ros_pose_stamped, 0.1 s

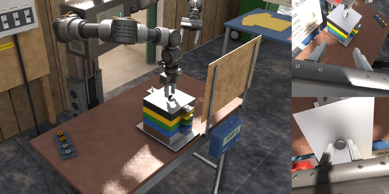R 552 -74 240, 0 1 -100, 16 99 1, 38. L 488 209 399, 20 -67 -71, -96 -28 0, 71. Base. Camera 1163 -1184 1049, -47 69 -55, 82 57 1
right_pose: {position: {x: 0.5516, y: -0.0739, z: 0.2396}, orientation: {x: -0.081, y: -0.997, z: -0.007, w: 0.000}}
right_gripper: {position: 0.0380}
left_pose: {position: {x: 0.4878, y: 0.2094, z: 0.3989}, orientation: {x: 0.740, y: -0.555, z: 0.304, w: 0.228}}
left_gripper: {position: 0.0710}
base: {forward: 0.0000, left: 0.0000, turn_left: 0.000}

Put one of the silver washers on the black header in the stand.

right_pose: {position: {x: 0.5498, y: -0.0797, z: 0.2544}, orientation: {x: -0.089, y: -0.996, z: -0.007, w: 0.000}}
left_pose: {position: {x: 0.4873, y: 0.2093, z: 0.3992}, orientation: {x: 0.740, y: -0.555, z: 0.304, w: 0.227}}
